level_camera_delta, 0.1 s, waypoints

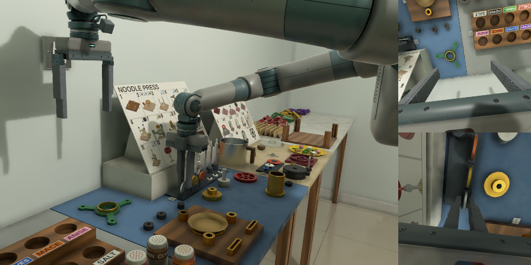R -26 399 1008, 0 100 0, 87 0 -49, 19. L -269 136 793, 0 100 0, -49 0 -87, 128. Base. Camera 449, 1 22 98, 100 -5 0

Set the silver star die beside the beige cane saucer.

R501500501499501500482 L500500500 B499500500
